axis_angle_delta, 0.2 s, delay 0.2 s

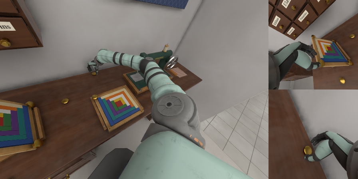R 679 -388 34, 4 1 -100, 98 19 4, 46, tips 13 10 104, 20 69 106, 5 68 105. L 466 130 305, 0 0 -100, -100 0 0, 25, tips 12 -21 104, 20 -59 105, 5 -58 105. Base. Head -54 41. Camera 165 -78 523, 27 -60 -75, -79 -58 18

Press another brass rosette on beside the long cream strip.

right position: 0.4 -0.3 -1.9; gripper: 4.6; thumb: 0.0 0.0 0.1; index: 0.0 -0.1 0.0; middle: 0.0 0.0 0.0
left position: 0.0 0.0 0.0; rotation: 0.94 -0.33 -0.06 0.1; gripper: 2.5; thumb: 0.0 0.0 0.0; index: 0.0 0.0 0.0; middle: 0.0 0.0 0.0
base: 0.0 0.0 0.0
